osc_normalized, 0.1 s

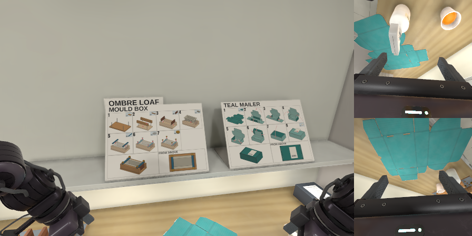R 469 -246 285, 24 35 -90, -82 57 1, 110. L 469 241 286, 24 -34 -91, 82 57 0, 110. Base. Head 3 17. Camera 149 5 710, 95 5 -30, 5 -100 0

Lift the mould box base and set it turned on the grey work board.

[0.000, -0.007, -0.002, 0.000, 0.000, 0.000, -1.00, 0.000, -0.007, 0.002, 0.000, 0.000, 0.000, -1.00, 0.000, 0.028, 0.001, 0.000, 0.000]
